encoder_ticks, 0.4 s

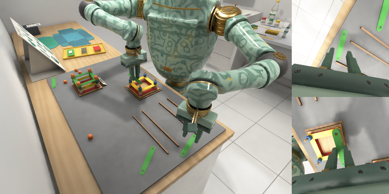R joints 108 18 -100 110 -115 97 -11, 413 -26 104, 1 0 -100, 95 -30 1, 17. L joints 81 50 -69 85 117 -117 -108, 552 335 70, 0 -1 -100, 2 -100 1, 33. Torso joints 280. Base. Camera 941 446 550, -61 -48 -63, -60 80 -2
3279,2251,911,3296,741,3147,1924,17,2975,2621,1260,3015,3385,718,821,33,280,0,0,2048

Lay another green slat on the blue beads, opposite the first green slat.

3262,2257,904,3298,734,3134,1928,10,2930,2615,1269,3013,3328,767,788,33,280,0,0,2048
